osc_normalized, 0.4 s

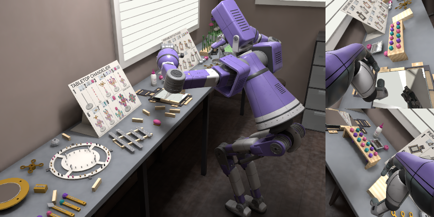R 472 -230 153, 0 0 -100, 70 71 0, 39, tips 15 10 116, 15 84 117, 6 43 74, -10 40 66. L 468 229 153, 0 0 -100, -71 71 -1, 11, tips 18 -28 106, 18 -65 108, 7 -43 74, -10 -40 66. Base. Camera -787 1503 827, 65 -62 -45, -70 -71 -3

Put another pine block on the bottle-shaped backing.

[0.000, 0.000, 0.000, 0.000, 0.000, 0.000, 0.19, 0.000, 0.000, 0.000, 0.000, 0.000, 0.000, 0.000, 0.000, 0.000, 0.000, 0.000, 0.000, 0.000, 0.000, 0.000, 0.000, 0.000, 0.000, 0.77, 0.000, 0.000, 0.000, 0.000, 0.000, 0.000, 0.000, 0.000, 0.000, 0.000, 0.000, 0.000, -0.279, 0.403, 0.083]
